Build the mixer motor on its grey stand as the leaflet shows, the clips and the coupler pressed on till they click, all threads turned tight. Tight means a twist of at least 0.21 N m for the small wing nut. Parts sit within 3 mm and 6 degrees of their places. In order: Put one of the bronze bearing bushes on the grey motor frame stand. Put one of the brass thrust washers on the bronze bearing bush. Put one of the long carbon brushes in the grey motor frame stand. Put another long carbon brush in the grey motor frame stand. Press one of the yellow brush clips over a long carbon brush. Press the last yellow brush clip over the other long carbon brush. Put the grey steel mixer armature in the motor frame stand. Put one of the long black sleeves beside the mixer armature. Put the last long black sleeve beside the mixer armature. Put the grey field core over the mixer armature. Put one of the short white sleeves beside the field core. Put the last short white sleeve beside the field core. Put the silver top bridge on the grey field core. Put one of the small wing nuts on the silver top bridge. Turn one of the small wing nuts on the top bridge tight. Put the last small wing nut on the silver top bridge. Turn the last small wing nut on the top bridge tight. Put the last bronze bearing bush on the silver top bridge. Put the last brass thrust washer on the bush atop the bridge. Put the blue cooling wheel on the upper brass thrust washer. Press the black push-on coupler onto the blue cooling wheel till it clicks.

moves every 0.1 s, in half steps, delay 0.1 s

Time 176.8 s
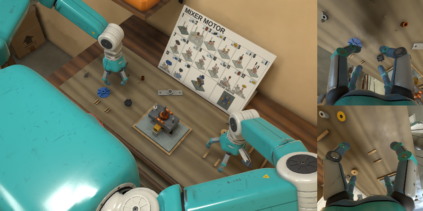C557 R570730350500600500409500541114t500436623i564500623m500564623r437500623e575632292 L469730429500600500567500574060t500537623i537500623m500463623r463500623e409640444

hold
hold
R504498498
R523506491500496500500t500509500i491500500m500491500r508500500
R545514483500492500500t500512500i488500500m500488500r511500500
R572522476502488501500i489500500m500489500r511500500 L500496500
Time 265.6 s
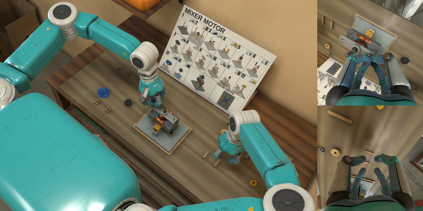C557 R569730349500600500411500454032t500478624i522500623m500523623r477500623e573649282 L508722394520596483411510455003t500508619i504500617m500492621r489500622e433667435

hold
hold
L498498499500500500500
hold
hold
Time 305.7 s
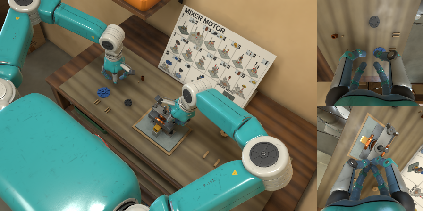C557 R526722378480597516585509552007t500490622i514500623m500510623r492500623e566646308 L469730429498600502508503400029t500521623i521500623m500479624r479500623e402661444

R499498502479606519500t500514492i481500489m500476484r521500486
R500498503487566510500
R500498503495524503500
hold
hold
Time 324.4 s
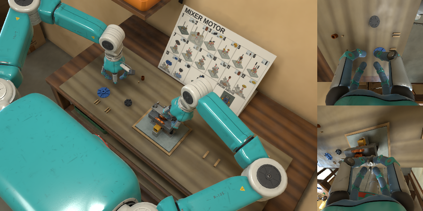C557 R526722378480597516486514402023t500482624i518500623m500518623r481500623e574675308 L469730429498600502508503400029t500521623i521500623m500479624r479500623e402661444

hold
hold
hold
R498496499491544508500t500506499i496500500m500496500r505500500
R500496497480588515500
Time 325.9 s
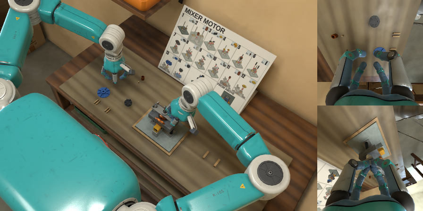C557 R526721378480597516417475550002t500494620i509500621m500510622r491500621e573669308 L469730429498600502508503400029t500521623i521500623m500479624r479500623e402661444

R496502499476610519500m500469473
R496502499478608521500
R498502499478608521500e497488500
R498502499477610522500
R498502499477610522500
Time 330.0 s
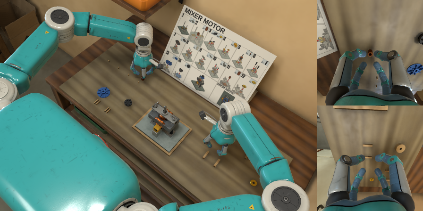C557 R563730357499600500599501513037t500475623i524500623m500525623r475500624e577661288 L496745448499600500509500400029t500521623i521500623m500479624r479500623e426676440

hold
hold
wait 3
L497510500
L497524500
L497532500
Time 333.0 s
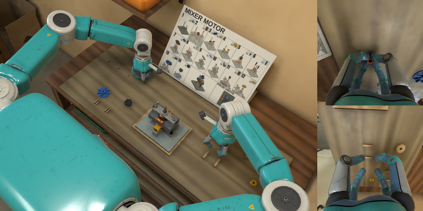C557 R563730357499600500599501513037t500475623i524500623m500525623r475500624e577661288 L495752448500600500509500400009t500512623i511500623m500489623r489500623e426680440

L505452481
L514438457
L520438431e517458488
L525436419
L526436418
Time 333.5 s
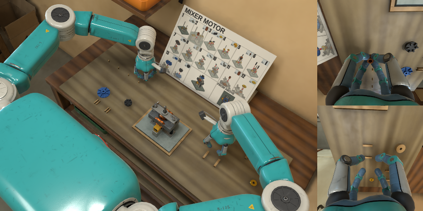C557 R563730357499600500599501513037t500475623i524500623m500525623r475500624e577661288 L499739437500600500509500400009t500512623i511500623m500489623r489500623e427673439

L526436418
L525436419
L526436421
L525436419
L525436419
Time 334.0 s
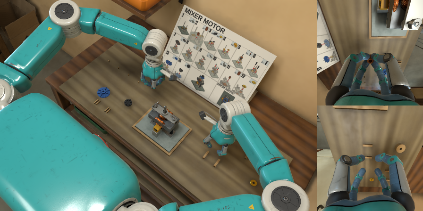C557 R563730357499600500599501513037t500475623i524500623m500525623r475500624e577661288 L507723416500600500509500400009t500512623i511500623m500489623r489500623e435663433

L525436419
L525438419499500502500
L526438421
L526448421
L522466425
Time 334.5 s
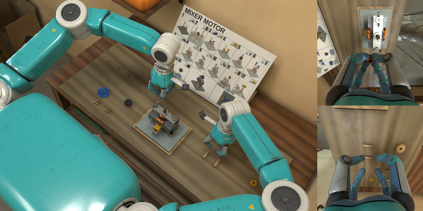C557 R563730357499600500599501513037t500475623i524500623m500525623r475500624e577661288 L514707395500600500509500400009t500512623i511500623m500489623r489500623e446654422

L514500455
L503524484
L498524499
hold
hold
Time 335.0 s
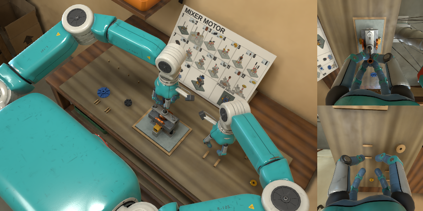C557 R563730358499600500599501513037t500475623i524500623m500525623r475500624e577661288 L516709387500600500509500400009t500512623i511500623m500489623r489500623e451654417

L498496499
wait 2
Li482501489m499517490r518501489
Li482501489r518501489
L499496502i482501489m499517490r518501489
Li482501489m499517490r518501489
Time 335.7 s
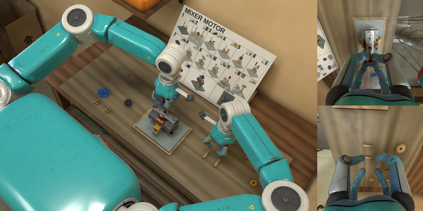C557 R563730357499600500599501513037t500475623i524500623m500525623r475500624e577661288 L516708387500600500509500400009t500512623i511500623m500489623r489500623e451654417

Li482501489m499517490r518501489
Li482501489m499517490r518501489
Li482501489m499517490r518501489
Li482501489m499517490r518501489
Li482501489m499517490r518501489
Li482501489m499517490r518501489
Li482501489m499517490r518501489
Li482501489m499517490r518501489
Li481501489m499517490r518501489
Li481502488m499517490r518502489
Li482502488m499517490r518502488
L498498496i481502488m499517490r518502489
Li482502489m499517490r518502489
Li482502489m499517490r518502489
Li482502489m499517490r518502489
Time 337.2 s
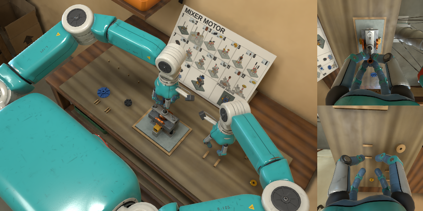C557 R563730357499600500599501513037t500475623i524500623m500525623r475500624e577661288 L516708387500600500509500400009t500512623i511500623m500489623r489500622e451654417

Li481502488m499517490r518502489
Li481502488m499517490r518502489
L503502497i482502488m499517490r518502489
L504506495i482502488m499517490r518502489
L503506497i482502488m499517490r518502489
L500506497i482502489m499517490r518502489
L498508499i482502489m499517490r518502489
L498508499i482502489m499517490r518502489
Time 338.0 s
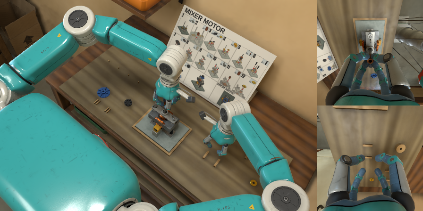C557 R563730357499600500599501513037t500475623i524500623m500525623r475500624e577661288 L517710387500600500509500400009t500512623i511500622m500489623r489500622e452655416

L498504499i482502489m499517490r518502489
Li482502489m499517490r518502489
Li482502489m499517490r518502489
Lt500487492i482502489m499517490r518502489
L498500499i482502489m499517490r518502489
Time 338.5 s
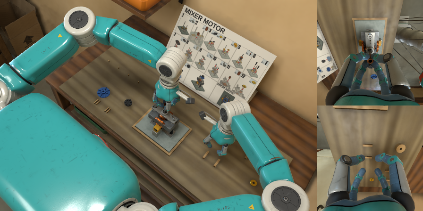C557 R563730357499600500599501513037t500475623i524500623m500525623r475500624e577661288 L517712387500600500509500400009t500512623i511500622m500489623r489500622e452656417

L498518499i482502489m499517490r518502489
L498536499i482502489m499517490r518502489
L500530497i482502489m499517490r518502489
L500512497i482502489m499517490r518502489e501500498
L498502499i482502489m499517490r518502489
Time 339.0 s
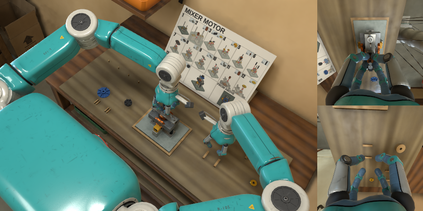C557 R563730358499600500599501513037t500475623i524500623m500525623r475500624e577661288 L517718387500600500509500400009t500511622i511500622m500489623r489500622e452659417

Li482502489m499517490r518502489
Lt500488493i482502489m499517490r518502489
Li482502489m499517490r518502489
Li482502489m499517490r518502489
Li482502489m499517490r518502489
Li482502489m499517490r518502489
Li482502489m499517490r518502489
Li482502489m499517490r518502489
Li482502489m499517490r518502489
Li482502489m499517490r518502489
Li482502489m499517490r518502489
L498500499i482502489m499517490r518502489
L497504497i482502489m499517490r518502489
L497508497i482502490m499517490r518502489
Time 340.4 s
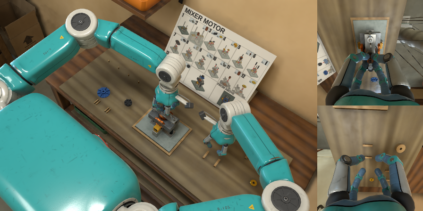C557 R563730357499600500599501513037t500475623i524500623m500525623r475500624e577661288 L517718387500600500509500400009t500511622i511500622m500489623r489500622e452658417

L498508499i482502490m499517490r518502489
L498504499i482502489m499517490r518502489
Li481502489m499517490r518502490
Li481502489m499517490r518502490
Li481502489m499517490r518502490
Li481502489m499517490r518502490
L500500500i481502489m499517490r518502489
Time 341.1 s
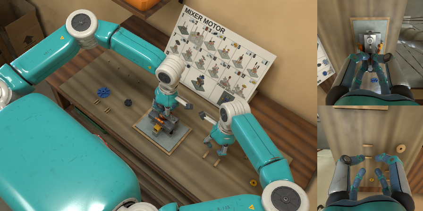C557 R563730357499600500599501513037t500475623i524500623m500525623r475500624e577661288 L517720387500600500509500400009t500511622i511500623m500489623r489500622e452659417

Li481502489m499517490r518502489
L497500500i481502489m499517490r518502489
L494496501i482502489m499517490r518502489
Li481502489m499517490r518502489
L494496498i481502488m499517490r518502489
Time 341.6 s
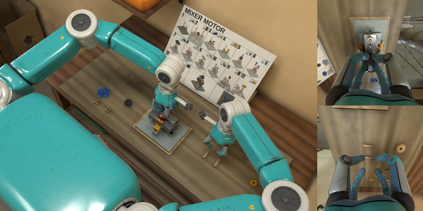C557 R563730357499600500599501513037t500475623i524500623m500525623r475500624e577661288 L517720387500600500509500400009t500511622i511500623m500489623r489500622e452659417

L495496496i481502488m499517490r518502489
L497496495i481502488m499517489r518502489
L499496494i481502489m499517490r518502489
L501496496i481502489m499518490r518502489
L503496497i481502489m499518490r518502489
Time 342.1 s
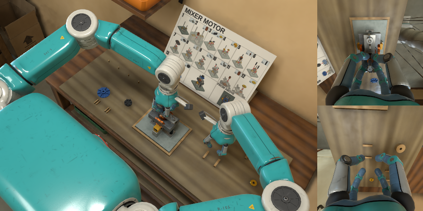C557 R563730358499600500599501513037t500475623i524500623m500525623r475500624e577661288 L517720387500600500509500400009t500511622i511500623m500489623r489500622e452659417

L503498500i481502488m499518489r518502489
L502498501i481502488m499518489r518502489
L499498502i482502488m499518489r518502489
L497498500i482502488m499518489r518502489
L496498499i482502489m499518489r518502489
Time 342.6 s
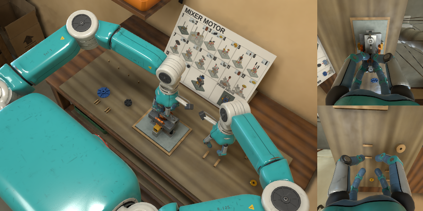C557 R563730357499600500599501513037t500475623i524500623m500525623r475500624e577661288 L517720387500600500509500400009t500511622i511500623m500489623r489500622e453659417

L497498497i482502489m499518489r518502489
Li482502489m499518489r518502489
Li482502489m499518489r518502489
Li482502489m499518489r518502489
L498498499i482502489m499518489r518502489
L498500499i482502489m499518489r518502489
Li482502489m499518489r518502489
L498500499i482502489m499518489r518502489
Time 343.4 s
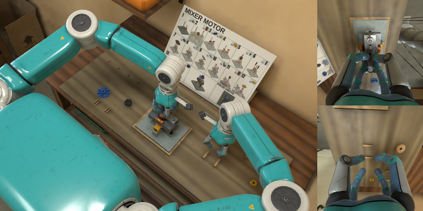C557 R563730357499600500599501513037t500475623i524500623m500525623r475500624e577661288 L517720387500600500509500400009t500511622i511500622m500489623r489500622e452659417

Li482502489m499518489r518502489
Li482502489m499518489r518502489
Li482503489m499518489r518502489
Lt500491495i486502492m499514492r514502492
Lt500497499i495501498m500505498r505501498
Lt500501500i501500500m500499500r499500500
Lt500502500i502500500m500498500r498500500
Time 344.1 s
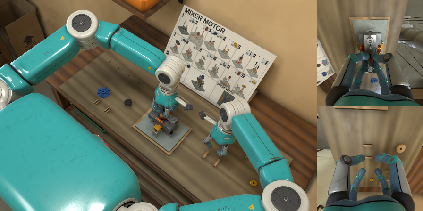C557 R563730357499600500599501513037t500475623i524500623m500525623r475500624e577661288 L517721387500600500509500400010t500512623i511500623m500489623r488500623e452659417

Lt500503500i503500500m500497500r497500500
Lt500504500i504500500m500496500r496500500
Lt500512500i514500500m500486500r488500500
Lt500520500i521500500m500479500r480500500
Lt500520500i522500500m500478500r479500500
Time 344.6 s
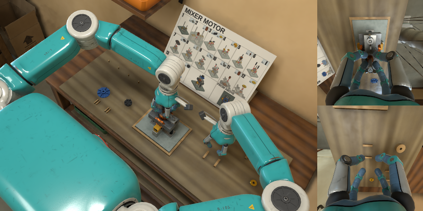C557 R563730357499600500599501513037t500475623i524500623m500525623r475500624e577661288 L517721387500600500509500400027t500521623i519500623m500481623r480500623e452659417

Lt500514500r484500500
hold
hold
hold
hold
L498492499
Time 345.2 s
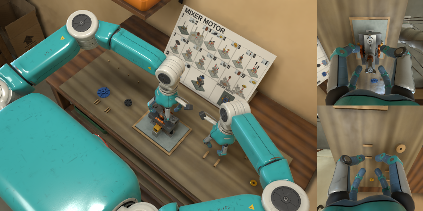C557 R563730357499600500599501513037t500475623i524500623m500525623r475500624e577661288 L517721387500600500509500400063t500539623i538500623m500462623r461500623e452659417

L498474499
L494452501
L477442512
L457448527501500498500
L437478542
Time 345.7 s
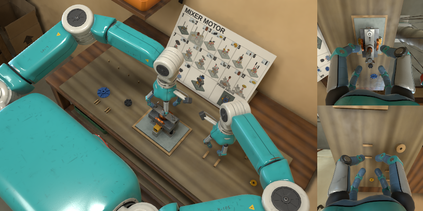C557 R563730357499600500599501513037t500475623i524500623m500525623r475500624e577661288 L514711389500600500509500400063t500539623i539500623m500462623r461500623e450655418

L424510549
L418526552
L419528555
L419528555502498501500e419510548
L417530554e417508541
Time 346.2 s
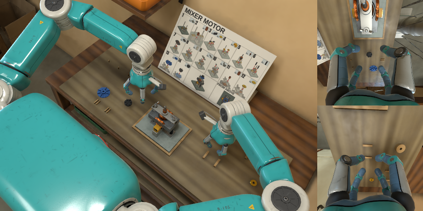C557 R563730357499600500599501513037t500475623i524500623m500525623r475500624e577661288 L494715403500600500509500400063t500539623i539500623m500462623r461500623e431655433

L417528554e414510536
L419528555e413512530
L417528556
L417528554
L417528554
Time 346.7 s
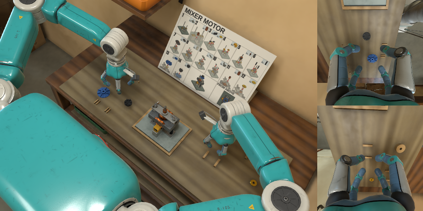C557 R563730357499600500599501513037t500475623i524500623m500525623r475500624e577661288 L472724417500600500510500400063t500539623i539500623m500462623r461500623e408658442

L421526552
L437522542
L457514527
L479506513
hold
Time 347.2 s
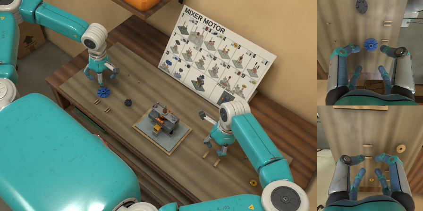C557 R563730357499600500599501513037t500475623i524500623m500525623r475500624e577661288 L455730428500600500510500400063t500539623i539500623m500462623r461500623e387662444

hold
hold
hold
Le500494500
R500498497 L500498500
Re502492501 Le503488500
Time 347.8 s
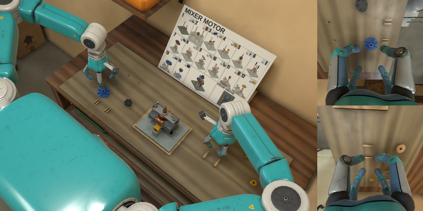C557 R563730357499600500599501513037t500475623i524500623m500525623r475500624e577661288 L455730428500600500510500400063t500539623i539500623m500462623r461500623e386661444

R498500499e500488503 Le503486503
Re502486504 Le503486503
Re502486504 Le503488503
Re502484504 L498500499e503486503
Re502482504 Le506484502
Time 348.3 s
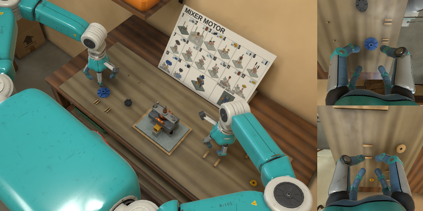C557 R563730357499600500599501513037t500475623i524500623m500525623r475500624e577658289 L455730429500600500510500400063t500539623i539500623m500462623r461500623e387658444

Re501480506 Le506482502
Re501482506 Le506484502
R500498500e502486504 Le505486504
Re502484507 Le506484502
Re501482506 Le507482504
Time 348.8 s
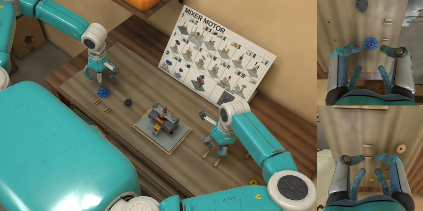C557 R563730357499600500599501513037t500475623i524500623m500525623r475500624e577653290 L455730429500600500510500400063t500539623i539500623m500462623r461500623e389654445

Re502482507 Le507484504
Re501478508 Le509480502
Re501478508 L500498500e509482502
Re501480508 Le509482502
Re501480508 Le509480502
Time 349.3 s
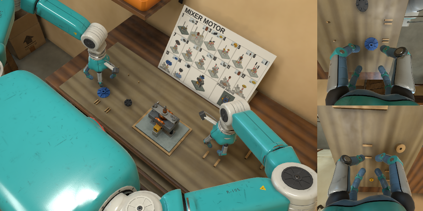C557 R563730357499600500599501513037t500475623i524500623m500525623r475500624e577648292 L455730429500600500510500400063t500539623i539500623m500462623r461500623e391649445

Re500480510 Le509480502
Re500480510 Le509482502
Re498480509 Le509480502
Re499484507 Le507484501
Re498486506 Le503488500
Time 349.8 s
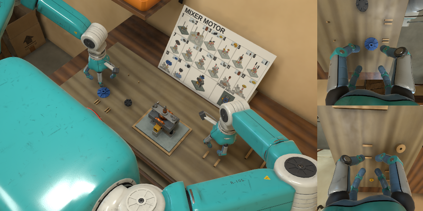C557 R563730357499600500599501513037t500475623i524500623m500525623r475500624e577642295 L455730429500600500510500400063t500539623i539500623m500462623r461500623e394643446

Re499488504 Le503490500
Re499490504 Le506490499
R500496497e500492503 L498496499e504494498
Le500494500
hold
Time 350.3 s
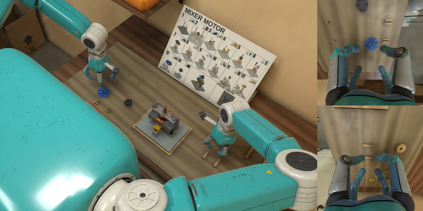C557 R563730357499600500599501513037t500475623i524500623m500525623r475500624e577639297 L455730429500600500510500400063t500539623i539500623m500462623r461500623e395641445

hold
hold
hold
E500501
E500516
E502543
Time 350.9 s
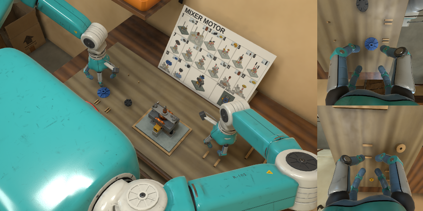C557 R563730357499600500599501513037t500475623i524500623m500525623r475500624e577639297 L455730429500600500510500400063t500539623i539500623m500462623r461500623e395640445

E503570
E504583
E503573
E502547
hold
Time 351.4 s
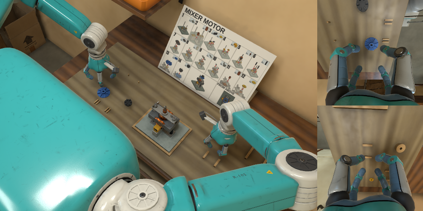C557 R563730357499600500599501513037t500475623i524500623m500525623r475500624e577639296 L455730429500600500510500400063t500539623i539500623m500462623r461500623e395640445

hold
hold
hold
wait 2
R500512482501488498500
R504528461501474496500
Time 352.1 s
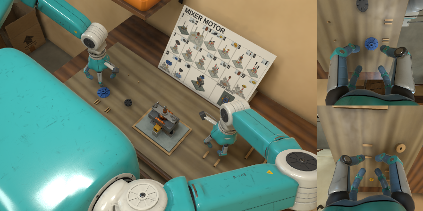C557 R563730357499600500599501513037t500475623i524500623m500525623r475500624e577639296 L455730429500600500510500400063t500539623i539500623m500462623r461500623e395640446

R509546440500460497500
R517554430500452500500e507512458
R534552429500446500500
R556542437500446500500
R577524453500446500500
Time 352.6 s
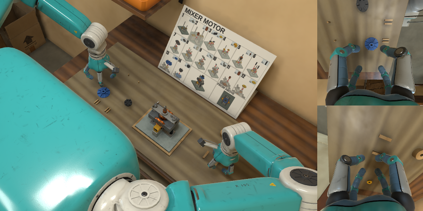C557 R568742343500600500587500548037t500475623i525500623m500525623r475500624e578642287 L455730429500600500510500400063t500539623i539500623m500462623r461500623e395640445

R591508467500446500500
R596500477500446500500
R593498480500446500500
R577496484501456498500
R552496489501470498500e500506503
